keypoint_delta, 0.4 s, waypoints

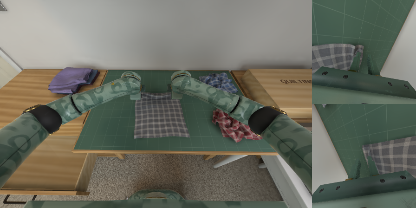R 100 469 467, 1 81 59, 0 59 -81, 22. L -96 471 464, 1 81 59, 1 -59 81, 22. Base. Head 0 52. Camera 1322, 0 78 62, 100 0 0

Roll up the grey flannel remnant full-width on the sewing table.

R500478529500536459500523436 L501478530498536459497523436 B500500500 E500500
